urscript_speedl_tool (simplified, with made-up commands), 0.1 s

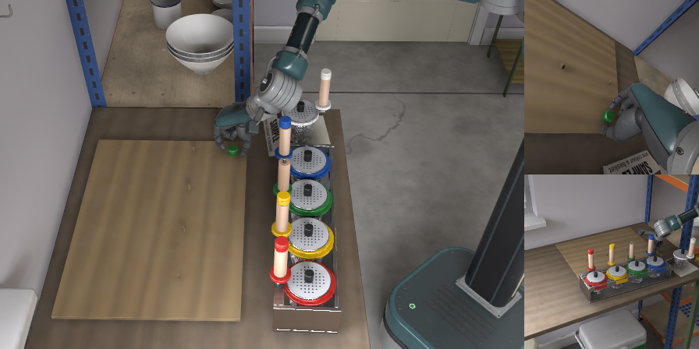R -58 1023 1042, 0 100 1, -92 -1 39, 21, tips 15 22 124, 15 72 125, 7 43 74, -10 40 66, -21 39 60. Base. Camera 1047, 1 73 68, 100 -1 0

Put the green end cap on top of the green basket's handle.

speedl(in_tool([0.000, 0.000, 0.000, 0.00, 0.00, 0.00]), a=5)
rq_move(201)
set_thumb([0.000, 0.000, 0.000])
set_index([0.000, 0.000, 0.000])
set_middle([0.000, 0.000, 0.000])
set_ring([0.000, 0.000, 0.000])
set_little([0.000, 0.000, 0.000])
set_base([0.000, 0.000, 0.00])
